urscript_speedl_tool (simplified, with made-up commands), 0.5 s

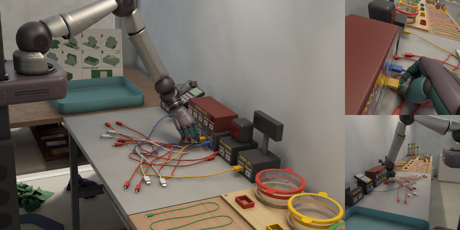R 120 768 1762, 40 91 11, 29 -1 -96, 0, tips 12 43 122, 16 58 126, 7 44 68, -10 41 61, -22 40 55. Base. Camera 799, 1 36 93, 100 -4 0

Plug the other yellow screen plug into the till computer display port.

speedl(in_tool([-0.017, 0.006, -0.009, 0.00, 0.00, 0.00]), a=5)
rq_move(255)
set_thumb([-0.002, -0.025, 0.005])
set_index([-0.004, 0.024, 0.006])
set_middle([0.000, 0.000, 0.004])
set_ring([0.000, 0.000, 0.004])
set_little([-0.001, 0.000, 0.005])
set_base([0.001, 0.000, 0.000])
